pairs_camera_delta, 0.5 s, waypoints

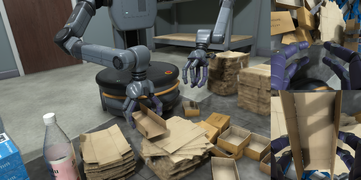R 32 122 845, 9 93 35, 90 -23 38, 90, tips 21 -55 176, 22 55 176, -22 55 176, -22 -55 176. L 293 -37 1021, -28 94 -21, -75 -35 -56, 35, tips 22 27 175, 22 -27 176, -22 -27 176, -22 27 176. Camera 636, -9 -93 -35

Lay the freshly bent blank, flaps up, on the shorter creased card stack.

R: position x=-107 y=+24 z=-33 rotation rx=+0.6 ry=+2.7 rz=+1.2 grip=-2 thumb thumb_x=+1 thumb_y=+0 thumb_z=+0 index index_x=+0 index_y=+0 index_z=+0 middle middle_x=+0 middle_y=+0 middle_z=+0 ring ring_x=+0 ring_y=+1 ring_z=+0 | L: position x=+0 y=+1 z=+0 rotation rx=+0.3 ry=+0.2 rz=-0.3 grip=+1 thumb thumb_x=+0 thumb_y=-1 thumb_z=+0 index index_x=+0 index_y=+0 index_z=+0 middle middle_x=+0 middle_y=+0 middle_z=+0 ring ring_x=+0 ring_y=+0 ring_z=+0
